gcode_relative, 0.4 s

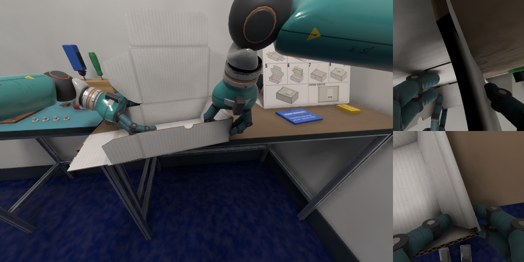R 480 -115 847, 34 -3 -94, -10 -100 -1, 21, tips 0 -17 143, 12 22 146, -12 20 144. L 564 92 832, 2 -87 -49, 95 -13 27, 56, tips 0 40 146, 12 -31 146, -12 -34 147. Base. Head -6 35. Camera 192 -9 1044, 82 -8 -57, -10 -99 0

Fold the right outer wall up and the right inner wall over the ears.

T1 G91 G1 X51.7 Y2.3 Z-13.6 A-1.4 B-10.9 C3.6 S23.3
T1 M100 (thumb) 0.0 -3.9 1.2
T1 M100 (index) 0.0 6.2 1.7
T1 M100 (middle) 0.0 3.7 0.0
T2 G91 G1 X0.0 Y0.0 Z0.0 A0.0 B0.0 C0.0 S42.6
T2 M100 (thumb) 0.0 -4.1 -0.4
T2 M100 (index) 0.0 -1.9 0.1
